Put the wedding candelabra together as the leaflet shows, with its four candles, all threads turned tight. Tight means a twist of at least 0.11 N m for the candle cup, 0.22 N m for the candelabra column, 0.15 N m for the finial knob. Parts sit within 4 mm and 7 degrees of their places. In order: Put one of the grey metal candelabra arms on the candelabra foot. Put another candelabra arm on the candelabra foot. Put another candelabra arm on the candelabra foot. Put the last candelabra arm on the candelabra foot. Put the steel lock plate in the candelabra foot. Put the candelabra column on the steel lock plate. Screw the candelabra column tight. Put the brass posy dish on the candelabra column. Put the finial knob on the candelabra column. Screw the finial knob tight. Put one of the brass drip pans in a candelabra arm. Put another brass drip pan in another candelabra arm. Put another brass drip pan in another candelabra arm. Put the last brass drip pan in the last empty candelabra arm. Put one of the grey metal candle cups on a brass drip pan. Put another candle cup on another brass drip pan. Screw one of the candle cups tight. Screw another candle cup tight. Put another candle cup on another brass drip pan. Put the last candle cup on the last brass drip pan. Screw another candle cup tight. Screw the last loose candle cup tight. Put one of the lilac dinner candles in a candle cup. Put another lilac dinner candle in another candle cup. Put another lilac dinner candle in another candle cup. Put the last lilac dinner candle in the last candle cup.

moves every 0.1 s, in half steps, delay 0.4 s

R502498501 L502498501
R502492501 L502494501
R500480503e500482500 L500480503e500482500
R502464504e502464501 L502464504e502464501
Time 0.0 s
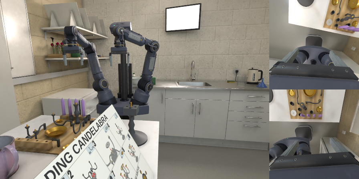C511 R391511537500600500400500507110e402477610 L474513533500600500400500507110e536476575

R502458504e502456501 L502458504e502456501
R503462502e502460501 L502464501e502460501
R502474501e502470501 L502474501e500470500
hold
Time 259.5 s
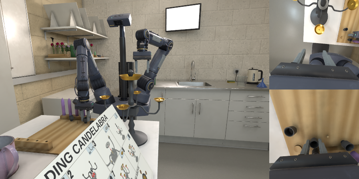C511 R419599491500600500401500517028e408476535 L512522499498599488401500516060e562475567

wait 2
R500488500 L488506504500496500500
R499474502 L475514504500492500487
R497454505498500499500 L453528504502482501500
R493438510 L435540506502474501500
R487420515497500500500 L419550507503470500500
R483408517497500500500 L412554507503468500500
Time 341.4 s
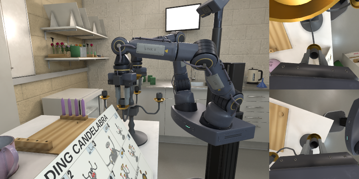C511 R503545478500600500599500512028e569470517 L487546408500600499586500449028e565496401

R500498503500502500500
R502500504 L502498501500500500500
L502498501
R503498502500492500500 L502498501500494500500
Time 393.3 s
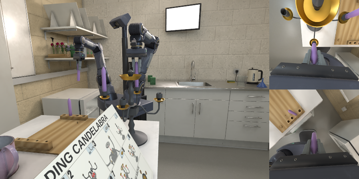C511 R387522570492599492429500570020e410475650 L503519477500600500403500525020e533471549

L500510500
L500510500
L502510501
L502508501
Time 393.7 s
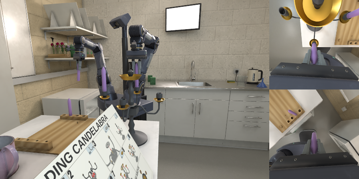C511 R387522570492599492429500570020e410475650 L503522477500600500403500525020e533471549

L500504500
hold
hold
L500502500500500500520
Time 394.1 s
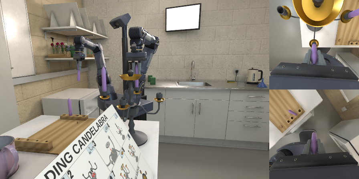C511 R387522570492599492429500570020e410475650 L503524477500600500403500525020e533471549

hold
hold
L500500500
hold
hold
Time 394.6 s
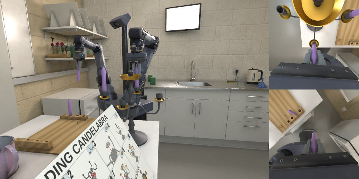C511 R387522570492599492429500570020e410475650 L503525477500600500403500525020e533471549

L503496507
L504488515
L503480527
L502476536
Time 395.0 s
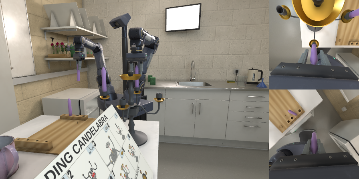C511 R387522570492599492429500570020e410475650 L503525477500600500403500525040e533471549

L487482542502504501500
L459496545502510501500
L433510544500518500500
L414520543500524500500
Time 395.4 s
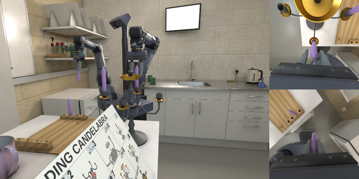C511 R387522570492599492429500570020e410475650 L504522481500600500403500525040e534472552

L405526541500528500500
L402530539502528501500
L400532535502528501500
L402532529500528503500
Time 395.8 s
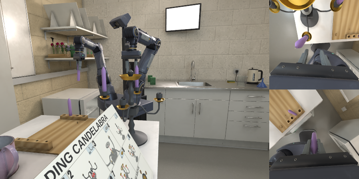C511 R387522570492599492429500570020e410475650 L493522490500600500406500535040e536473555

L400532525500530503500
L400532521500528500500
L398534517500528500500
L399536515500528503500
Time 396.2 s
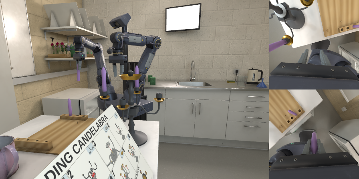C511 R387522570492599492429500570020e410475650 L472528498500600500416500554040e535472546

L399536515500528503500
L399536515500528503500
L398534514500528503500
L396534516499528502500
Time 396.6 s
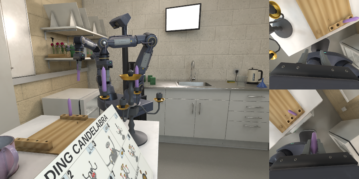C511 R387522570492599492429500570020e410475650 L450536502501600500429501570040e526470528

L396536516499528502500
L399536515499528502500
L399536515499528502500
L402534515500528503500
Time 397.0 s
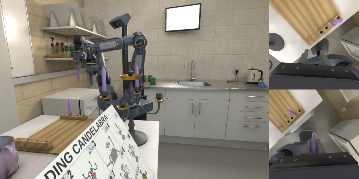C511 R387522570492599492429500570020e410475650 L428544506500600500445500584040e508472510

L405534514500528503500e401546477
L412532511499526502500
L428526508499520502500
L452518506499512502500
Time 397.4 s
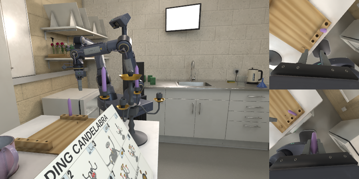C511 R387522570492599492429500570020e410475650 L406551509500600500464500593040e485478500

R504498501 L474510502499506502500
hold
hold
L503498500500500500500
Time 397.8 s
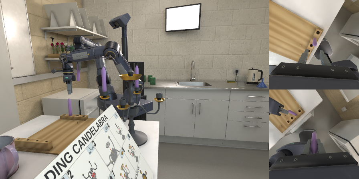C511 R387522570492599492429500570020e410475650 L389558512500600500480500598040e466487497

hold
hold
hold
L503498500
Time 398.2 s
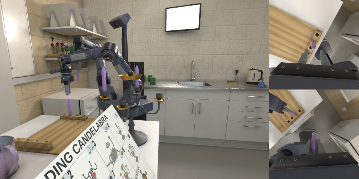C511 R387522570492599492429500570020e410475650 L386558512500600500482500598040e463489497

L504498498
hold
hold
hold
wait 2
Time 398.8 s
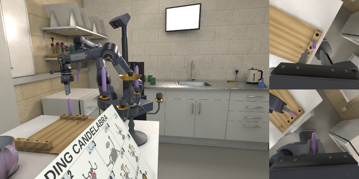C511 R387522570492599492429500570020e410475650 L386558511500600500482500598040e463489497

hold
L504506501
L504516501
L504532501
L503546500
L503556500
L502560501
L502556501
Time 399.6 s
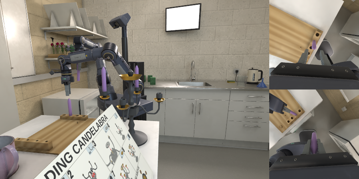C511 R387522570492599492429500570020e410475650 L387560511500600500482500598040e463489497

L502552501
L504538501e492518487
L504522501e497512491
L503508500
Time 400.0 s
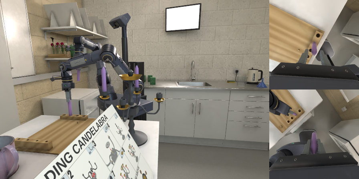C511 R387522570492599492429500570020e410475650 L387572511500600500482500598040e460492495

hold
L502498501
L502498501500500500460
hold
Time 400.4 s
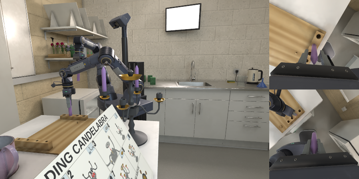C511 R387522570492599492429500570020e410475650 L387581511500600500482500598040e458495494

hold
hold
hold
hold
hold
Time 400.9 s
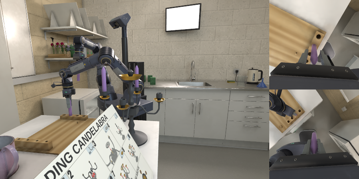C511 R387522570492599492429500570020e410475650 L387581511500600500482500598040e458496494

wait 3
L503486500
L503472500
L504456501
L510448500
L527442499499496502500
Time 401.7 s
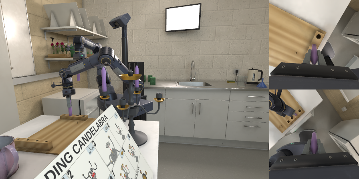C511 R387522570492599492429500570020e410475650 L387581511500600500482500598020e458496494

L546438498499490504500
L565434494499486504500
L578428493499482504500
R503498500499500502500 L582426494499482504500
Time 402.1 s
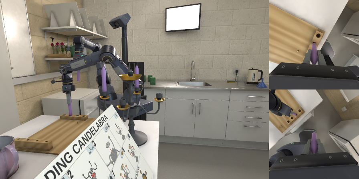C511 R387522570492599492429500570020e410475650 L387573511500600500482500598020e461492495

L582426494499482504500
L583428492499480504500
L585428493498480506500
L582428494497482505500
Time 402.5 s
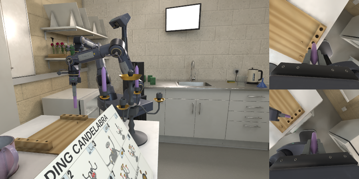C511 R387522570492599492429500570020e410475650 L400559510496600499472500596020e477482497

L583426492498482503500
L583426492498480503500
L582428494498482503500
L583426492497482505500
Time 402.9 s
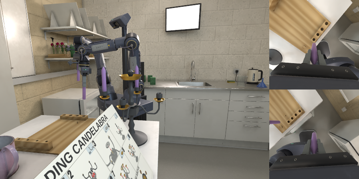C511 R387522570492599491429500570020e410475650 L417543509492600497459499591020e500473506

L582428491497482505500
L583426492497480505500
L582428491496480502500
L576432492496482502500e537510565
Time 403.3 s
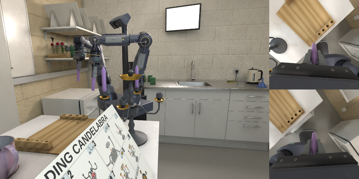C511 R387522569492599491429500570020e410475650 L435527507489599494447500585020e519470520

L566442492496486502500e528510554
L549454495499488502500
L531472497499492502500
L515488496
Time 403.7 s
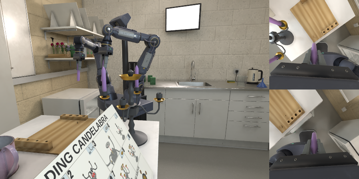C511 R387522570492599491429500570020e410475650 L453512506486598489435500576020e533471536

L506496499
hold
hold
hold
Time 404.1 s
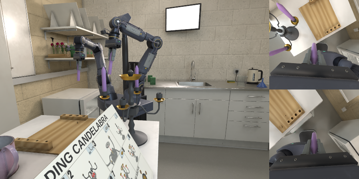C511 R387522570492599491429500570020e410475650 L463502505486598486429499570020e537473545

hold
L500500500
L498500499
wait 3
B499501499
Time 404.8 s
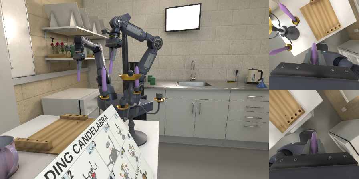C511 R387522570492599491429500570020e410475650 L464502505486598486429500570020e537473545

B495504496
B490508492
B485512487
B480516482
B475520478
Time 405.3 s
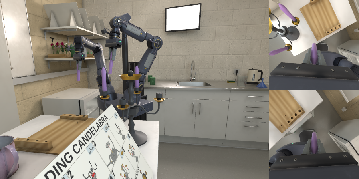C511 R387522570492599491429500570020e410475650 L464502504486598486429500570020e537473545

B471524474
R504498501 L504500501 B467528471
B463531467
B460534464
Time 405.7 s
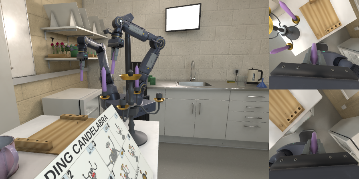C511 R394522574491599492431500573020e420475653 L468502506485598487431500573020e544473544

B456538460
B452541458
B451542456
B448544454
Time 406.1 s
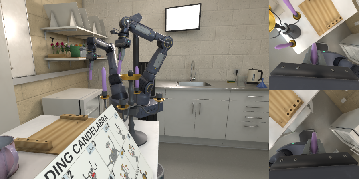C511 R411522583491599492438500578020e444475660 L479502508484598488438500578020e557473539

B447545453
B446546452
B445548450
B445548450
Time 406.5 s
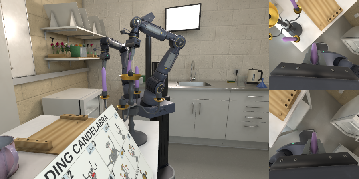C511 R438522592490599493448500586020e480475665 L495502510483598490448500586020e577473531

B446547451
B447546452
B448545453
B447545452
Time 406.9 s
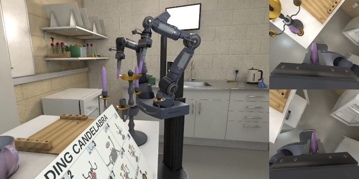C511 R470522600489599495461500592020e522475665 L515502510481598493462500592020e599473518

B450543455
B451542457
B456538461
B459535463
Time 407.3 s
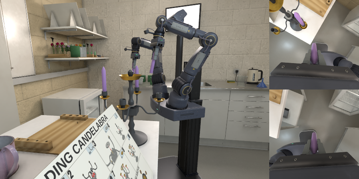C511 R502522602488599497476500597020e563475659 L533502507481598495476500597020e618473503

B461533465
B466528470
B469525473
B474522477
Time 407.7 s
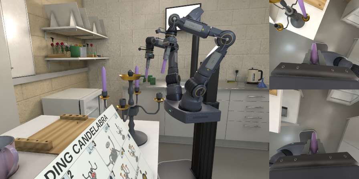C511 R532522599488599498488500599020e599475648 L550502501480598498488499599020e633473486

B478518480
B484513485
B488509490
B494505495
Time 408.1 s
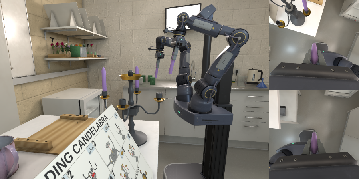C511 R552522596488599500498500600020e624475638 L561502496480598500498499600020e642473474

B498503498
B502507500
B504516500
B506525500
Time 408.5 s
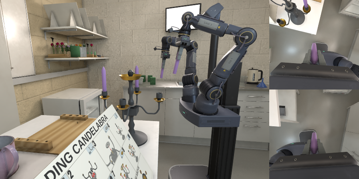C511 R562522593488599500502500600020e636475632 L567502493480598501503499600020e646473467

B508532500
B511540501
B512548500
B513553500
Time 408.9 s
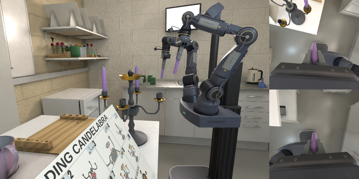C511 R562522591488599500503501600020e636475628 L566502491480598501503500600020e646473463

B515560500
B516562500
B517565500
B517567501
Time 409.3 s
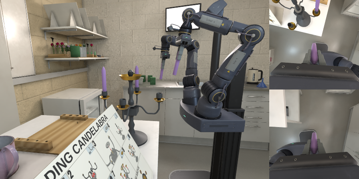C511 R557522574488599500503500600020e631475612 L561502473480598501503500600020e641473447

B517567501
B516567500
B516566500
B515561500
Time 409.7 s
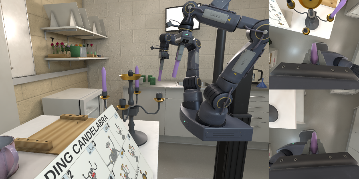C511 R549522547488599500503500600020e623475585 L553502446480598501503500600020e633473420

B515557500
B514552500
B512546500
B510541500
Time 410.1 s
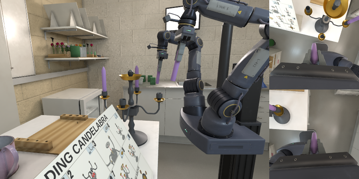C511 R541522517488599500503500600020e615475556 L545502417480598501503499600020e625473391

B508532500
B506523500
B503515500
hold
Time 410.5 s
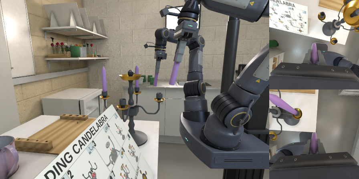C511 R534522495488599500503500600020e609475533 L539502394480598501503499600020e619473368

hold
hold
hold
hold
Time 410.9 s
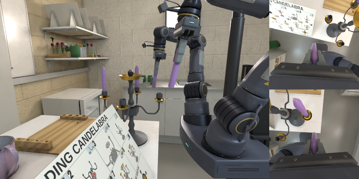C511 R531522484488599500503500600020e606475523 L536502383480598501503499600020e616473357

R499496487500498500500 L491502503
R497490476501496498500 L475506512500500497500
R495482455501494496500 L451510522499500494500
R491476433499490494500 L431516532500500493500
